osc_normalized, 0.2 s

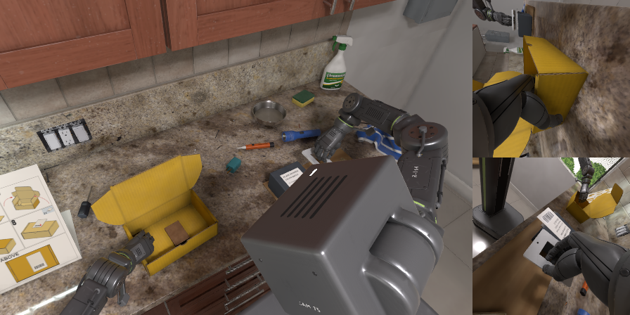R 440 -531 112, 0 -10 -99, 5 99 -10, 8, tips 13 31 103, 17 51 105, 3 52 105, -11 52 102, -24 48 92. L 521 134 38, 64 5 -77, -6 100 1, 28, tips 12 -18 104, 18 -60 105, 3 -59 105, -11 -60 102, -23 -61 92. Base. Camera 42 165 868, 55 -42 -73, -57 -82 4

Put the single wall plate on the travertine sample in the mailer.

[0.000, 0.000, 0.000, 0.000, 0.000, 0.000, 0.99, 0.006, 0.007, -0.005, -0.001, -0.017, -0.002, 0.005, -0.011, -0.004, 0.000, 0.000, 0.000, 0.000, 0.000, 0.000, 0.000, 0.000, 0.000, 0.000, 0.000, 0.000, 0.29, 0.000, 0.000, 0.000, 0.000, 0.000, 0.000, 0.000, 0.000, 0.000, 0.000, 0.000, 0.000, 0.000, 0.000, 0.000, 0.000, 0.000, 0.000]
